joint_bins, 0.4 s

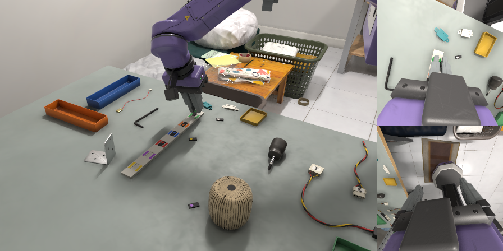R joints 140 3 63 88 116 91 -141, 420 61 223, 0 0 -100, 0 -100 0, 94. L joints 126 23 -16 70 37 -85 -102, 517 431 35, -17 -33 -93, -99 7 16, 9. Torso joints 639. Camera 250 1107 468, 33 -76 -56, -92 -39 -1

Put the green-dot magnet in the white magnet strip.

128 128 128 128 128 128 128 255 125 127 129 125 127 127 121 0 128
